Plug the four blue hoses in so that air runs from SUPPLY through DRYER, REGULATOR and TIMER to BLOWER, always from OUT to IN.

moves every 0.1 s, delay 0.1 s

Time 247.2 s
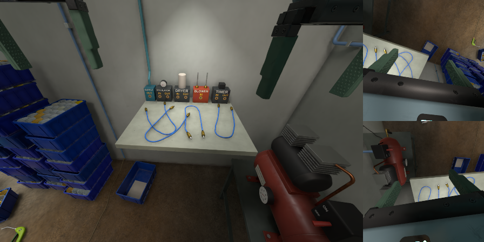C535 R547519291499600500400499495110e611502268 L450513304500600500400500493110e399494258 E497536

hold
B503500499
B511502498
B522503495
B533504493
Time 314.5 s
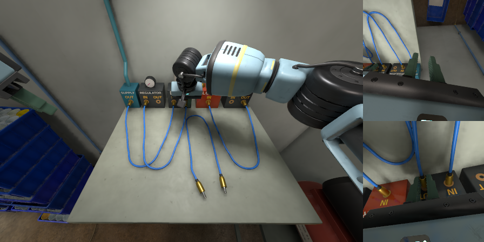C545 R507585358500594535400500500015e570532295 L419549305509596528404501529025e362528242 E500545

R502500509
R502499511
R503499513
R503499515
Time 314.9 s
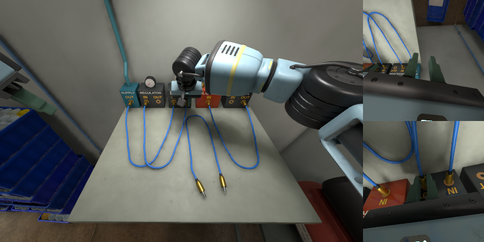C545 R507585359501594534400501500015e569532296 L419549305509596528404500529025e362528242 E500545

R504499515
R504499516504501501500
R504498518
R505498520
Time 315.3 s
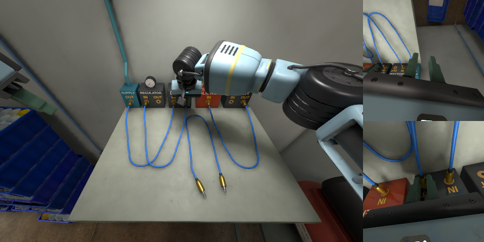C545 R507586361500594534400500500015e568533296 L419549305509596528404500529025e362528243 E500545

R505498522
R505498524505501500500
R505498525
R500503502500500500500
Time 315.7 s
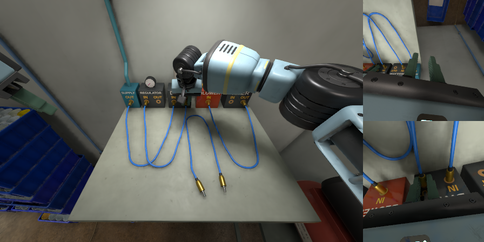C545 R507585362500595532400500500015e566533297 L419549305509596528404500529025e362528243 E500545

R500503501
hold
hold
hold
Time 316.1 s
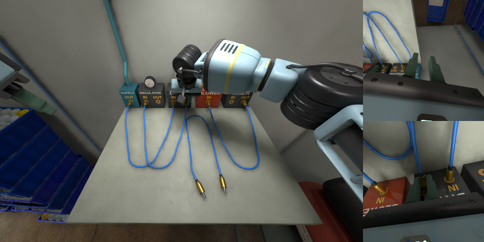C545 R507585361500595532400500500015e567533296 L419549305509596527404501529025e362528242 E500545

hold
R500503499
R500503497
hold
hold
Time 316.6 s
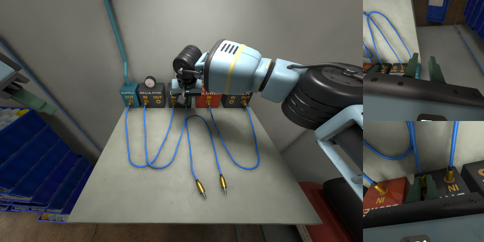C545 R507585361500594533400500500015e568533295 L419549305509596527404501529025e362528242 E500545

hold
R500500500500500500500
hold
hold
hold
R500500499500500500510
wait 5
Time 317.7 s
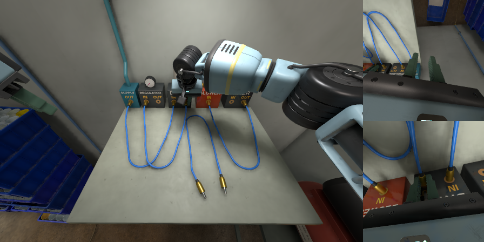C545 R507585361500594533400500500015e568533295 L419549305509596527404501529025e362528242 E500545

hold
hold
R500496498499500500500 L502501499500497500500
R500486492499499500500 L508503497500490500500
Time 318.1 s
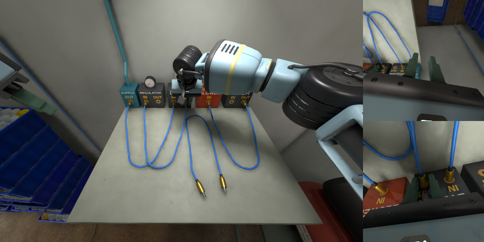C545 R507585360500594533400500500025e568533295 L419549305509596527404501529025e362528242 E500545

R503475484499497500500 L515505496500483500500
R510466478499496500500 L522507494500475500500
R521465474499496500500 L525508492500469500500
R533473472499496500500 L527509491500467500500e516485524
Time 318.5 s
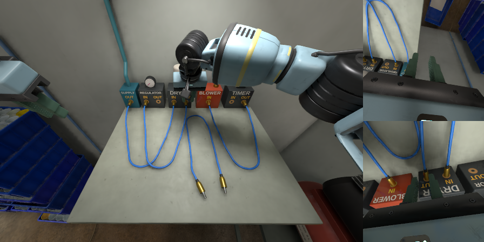C545 R509574353499595532400500496025e573527294 L427552303500596529400500499025e365526246 E500545

R542482471499495500500 L527509491499467500500e520482526
R546486471499495500500 L527509491499466500500e523482528
R547487471499495500500 L527509491500466500500e527483529
R546487471499495500500 L527509491500467499500e528484527
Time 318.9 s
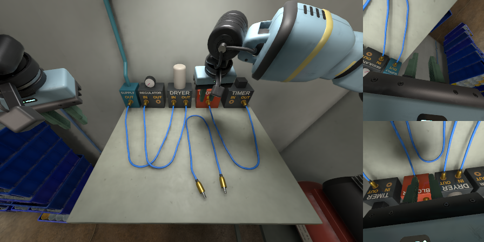C545 R527566341496595531401500489025e593523288 L438556299486596526412500452025e373519257 E500545

R546487471499496500500 L526509490500467499500e530485525
R547486471498496500500 L527509490500466500500e532486525
R547488470498495500500 L528509490500466500500e532487523
R546487471499495500500 L528509490500467499500e533488520
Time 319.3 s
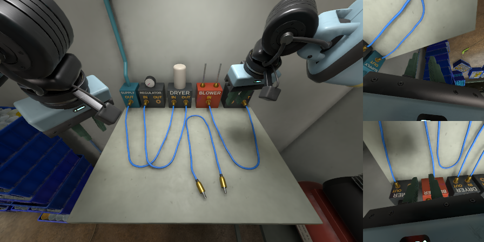C545 R544560330494595530401500483025e614522277 L448559295477596518440500420025e386512269 E500545

R546487471499495499500 L528509489500467499500e532490518
R546486471499495499500 L528509489500467500500e531491516
R545487471498496500500 L528509490500467500500e531493514
R545488472498496500500 L529509490500466500500e529494512
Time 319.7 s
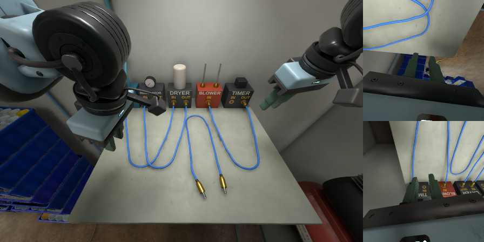C545 R564555317493595529403500476025e630524261 L460563291471596505485501401025e400508277 E500545

R540488475499496500500 L529508489500466499500e527495510
R530491481499497500500 L529508489500467499500e526497509
R519494488499498499500 L530509490500467500500e524498508
R509498495 L530510491499467500500e522497506
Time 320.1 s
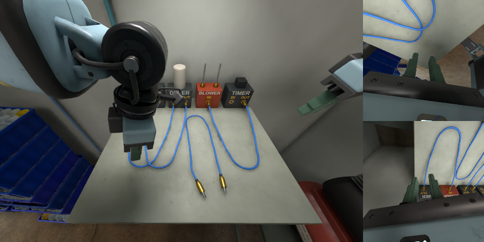C545 R582550306490596527405499470025e640527246 L475567286473596489540501408025e412505282 E500545

R502499499500500500500 L530509491500467499500
L530508490500467499500
L531509490500467500500
L531509491500467500500
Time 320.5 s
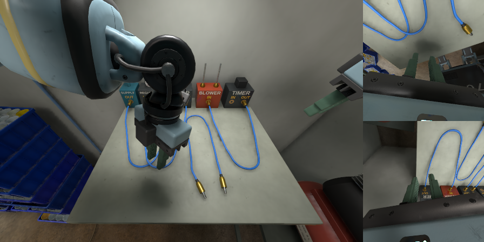C545 R583549305491596527405499470025e641528244 L486570282480596479574500433025e421504284 E500545

L531509491500467500500
L531508491500467499500
L531509491500467500500e516494499
L531509492500467500500e517491497
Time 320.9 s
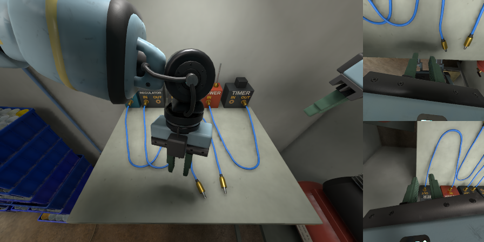C545 R583549305491596527405499470025e641528244 L501575278495596472598500482025e429504285 E500545

L530513492500468500500
L525522494500469499500
L518529496500473499500
L509528499500482500500
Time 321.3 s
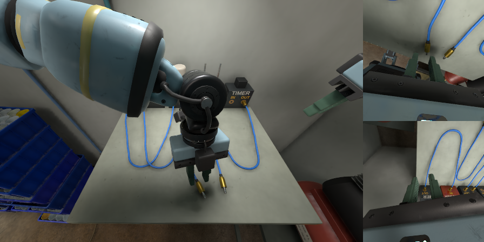C545 R583549305491596527405499470025e641528244 L513583275508596472596500528025e436501284 E500545

L503521500500491500500
L500510500500496499500
hold
R500500500
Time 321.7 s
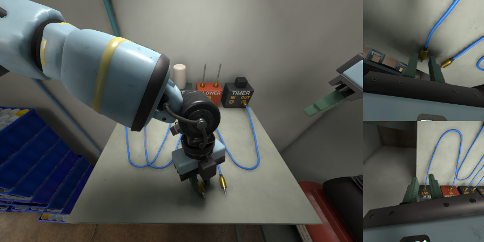C545 R583549305491596527405499470025e641528244 L515590275512596473592500540025e439503285 E500545

L500500500
L500501500
L500503500500501501500
L501505500500502501500
L501506501
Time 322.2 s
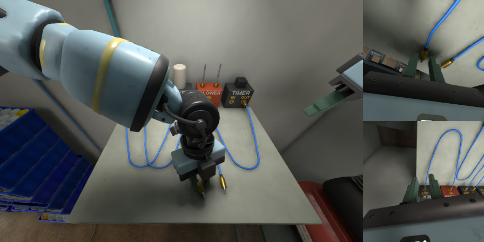C545 R583549305491596527405499470025e641528244 L514590275512596473592500540025e439503286 E500545

L500506500
L500506500
L500506500
L500506500
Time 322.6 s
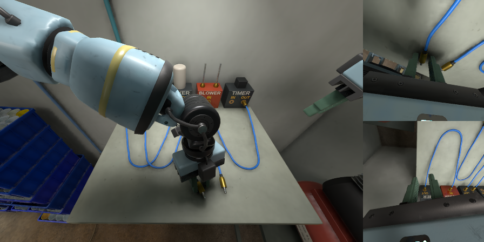C545 R583549305491596527405499470025e641528244 L515593275511596473592500539025e440505286 E500545

L500506500
L500506500
L500500500
hold
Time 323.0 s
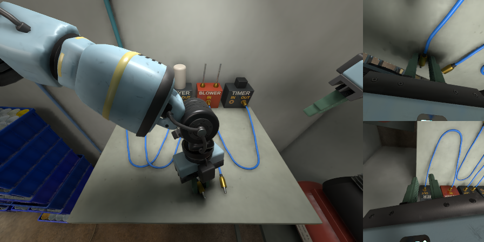C545 R583549305491596527405499470025e641528244 L515595275511596473592500539025e440506287 E500545

hold
hold
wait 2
L500500500500500500475
hold
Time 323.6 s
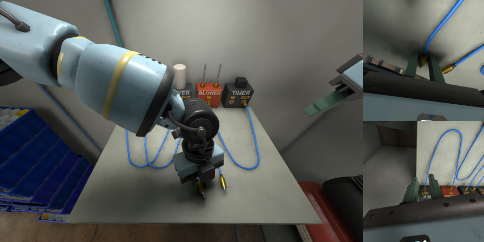C545 R583549305491596527405499470025e641528244 L515595275511596473592500539024e440506287 E500545

L499501500
hold
hold
L500501500
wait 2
L500488500500505500500
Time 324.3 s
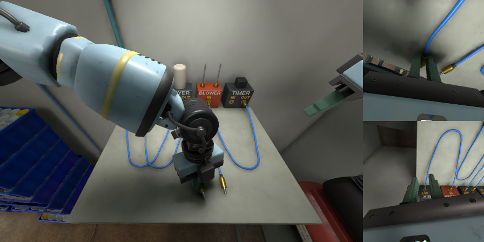C545 R583549305491596527405499470025e641528244 L515595275511596473592500539014e440506287 E500545

L498475500500511500500
L493467501500519500500
L487468502500527500500
L481478503499531500500
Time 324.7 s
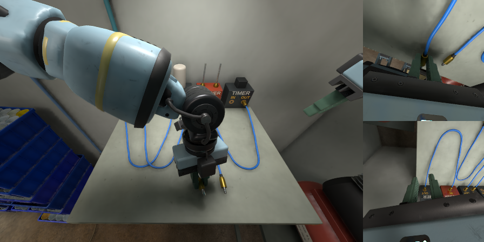C545 R583549305491596527405499470025e641528244 L513586275507596472597500524014e438504286 E500545

L477490504499533500500
L474497505500533500500
L474498505500533500500e491503501
L474497505500534500500
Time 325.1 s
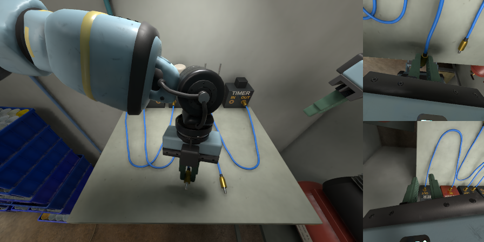C545 R583549305491596527405499470025e641528244 L504580277493596471597500477014e433506287 E500545

L475497506500534501500
L475497507500534501500
L475497508500533500500
L477498513500533500500
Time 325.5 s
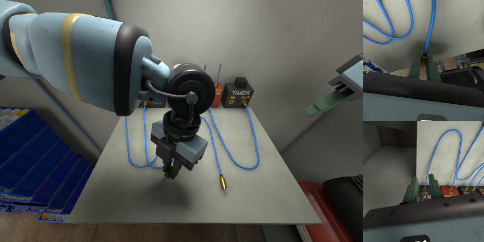C545 R583549305491596527405499470025e641528244 L493579279480595478574500433014e429507287 E500545

L479499519500533500500e489502499
L481499525500534501500
L483499529500534501500
L485500532500533500500
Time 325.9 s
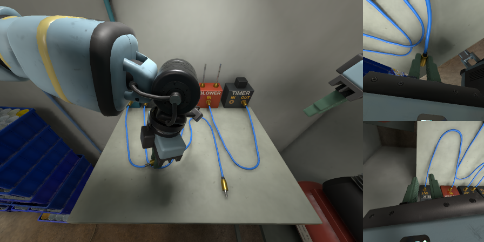C545 R583549305491596527405499470025e641528244 L483578287471595490533500406014e424509287 E500545

L485500533500533500500
L485500533500534500500e485504498
L486500533500534500500
L488500534501533500500
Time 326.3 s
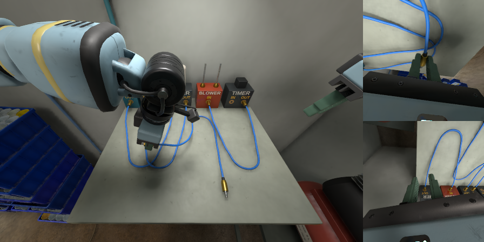C545 R583549305491596527405499470025e641528244 L477578299469595503491500400014e418512287 E500545

L491500536501533500500
L495500540500534500500
L499500542500534500500e494506500
L502501543501534500500e496505500
